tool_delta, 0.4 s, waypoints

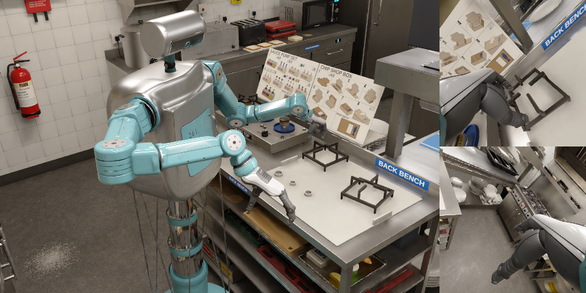R 98 687 899, 0 100 0, 89 0 -46, 96, tips 15 -12 123, 21 106 124, 4 106 125. L 392 881 1681, 0 100 0, -85 0 -53, 42, tips 15 -7 124, 15 -86 125, 6 -43 74. Base. Camera 1006, -2 47 88, 100 5 0

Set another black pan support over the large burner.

R500500500500500500500 L521506514500500500499t500500500i500500500m500500500
